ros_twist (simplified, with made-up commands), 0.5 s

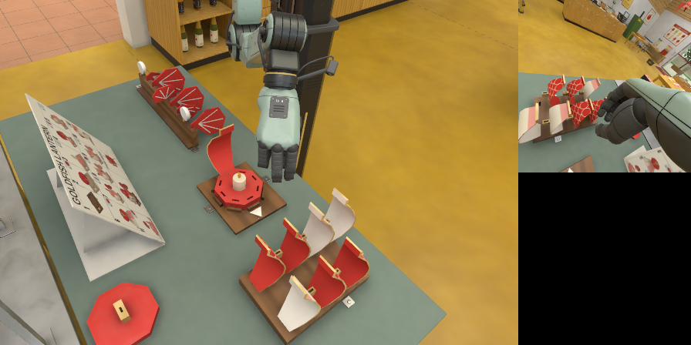R 171 517 1047, -5 3 -100, 48 88 0, 15, tips 19 39 149, 30 73 150, 8 73 150, -13 48 80. Base. Camera 440 966 1584, -29 -62 -73, -93 37 6

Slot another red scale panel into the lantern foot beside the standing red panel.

twist: {linear: {x: -0.074, y: 0.199, z: 0.020}, angular: {x: -0.08, y: -0.08, z: -0.85}}
gripper: {position: 0.015}
thumb: {thumb_x: 0.000, thumb_y: 0.000, thumb_z: 0.000}
index: {index_x: 0.000, index_y: 0.000, index_z: 0.000}
middle: {middle_x: 0.000, middle_y: 0.000, middle_z: 0.000}
ring: {ring_x: 0.000, ring_y: 0.000, ring_z: 0.000}
cmd_vel: {linear: {x: 0.000, y: 0.000}, angular: {z: 0.000}}
